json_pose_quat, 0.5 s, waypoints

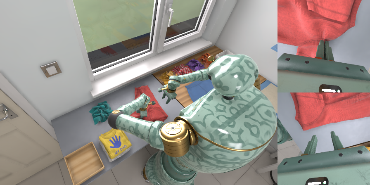R 379 -86 114, 4 9 -99, 99 -11 3, 42. L 398 118 27, -1 1 -100, -92 39 1, 3. Base. Camera -31 490 1049, 49 -37 -79, -55 -83 5
{"right": {"position": [0.379, -0.086, 0.114], "rotation": [0.023, -0.745, -0.665, -0.046], "gripper": 0.042}, "left": {"position": [0.398, 0.118, 0.027], "rotation": [0.002, 0.550, -0.835, -0.006], "gripper": 0.003}, "base": [0.000, 0.000, 0.000]}

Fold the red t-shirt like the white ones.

{"right": {"position": [0.339, -0.065, 0.096], "rotation": [0.028, -0.786, -0.617, -0.043]}, "left": {"rotation": [0.002, 0.547, -0.837, -0.006], "gripper": 0.000}}
